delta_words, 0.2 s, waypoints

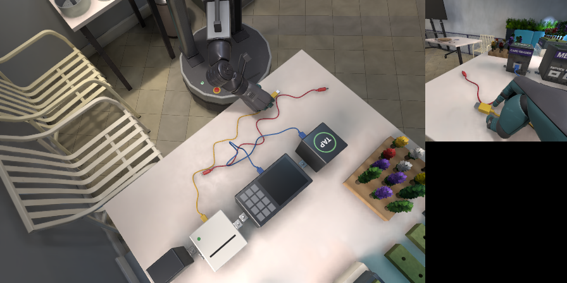R 111 885 473, 42 84 35, 65 -1 -76, 6, tips 15 29 122, 15 64 123, 6 36 86, -9 31 78, -18 32 70. Base. Camera 906, -10 94 33, 99 10 0

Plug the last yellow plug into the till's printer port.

R right 5 down 7 away 4 tipaway 0 open 3t500499500i500503500m500500500r500500500l500500500 B500500500
